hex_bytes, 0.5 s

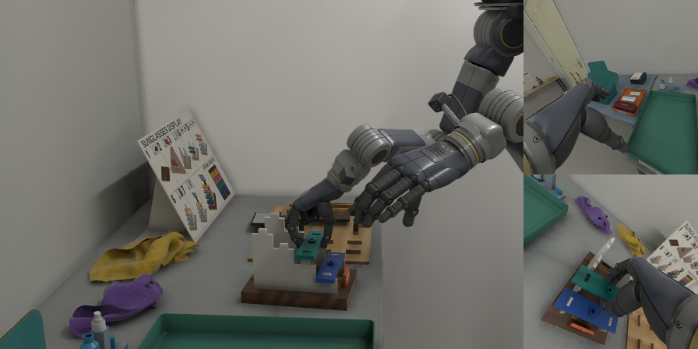R 80 523 1409, -3 100 1, -96 -3 26, 33, tips 15 21 124, 24 69 125, 6 69 125, -10 43 56, -22 42 51. L 167 339 1010, -48 87 10, 74 34 58, 96, tips 15 12 123, 21 -106 124, 4 -106 125, -13 -107 122, -28 -104 102. Base. Camera 1438, -1 26 97, 100 4 0

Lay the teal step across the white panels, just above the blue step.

7F483688C82A803800CDF800800800800800800800800800800800800800800800800800800800800800000800800800800800800800800800800800800800800800800800800
